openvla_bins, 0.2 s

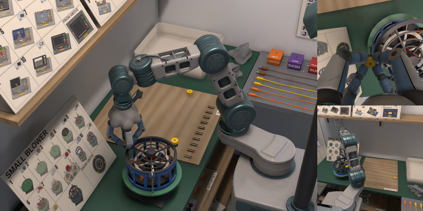R -108 119 1692, 3 76 65, 26 62 -74, 20, tips 0 -19 157, 19 0 157, 0 20 157, -20 0 157. Base. Camera 2218, -2 -77 -64

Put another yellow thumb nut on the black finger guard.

128 128 128 130 189 180 8 128 128 128 128 128 128 128 128 128 128 128 128 128 128 128
